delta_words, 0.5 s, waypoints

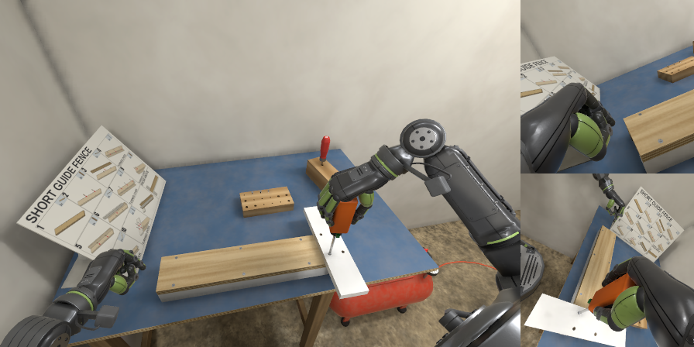R 181 415 357, -1 100 -1, -100 -1 -2, 34, tips 16 22 124, 21 71 125, 4 72 125, -13 71 121, -28 67 110. L -286 540 314, 28 83 49, 16 46 -87, 0, tips 21 -44 80, 17 -48 124, 6 -44 75, -10 -40 66, -22 -38 59. Base. Camera 1449, 0 62 78, 100 0 0

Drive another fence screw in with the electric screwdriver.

R right 1 down 13 tipnear 1 close 15t505548477i499471490m501485495r500494499l500501500 L away 1 tipaway 0t500500500i499500500m500501500r500500500l501500501 B500500500
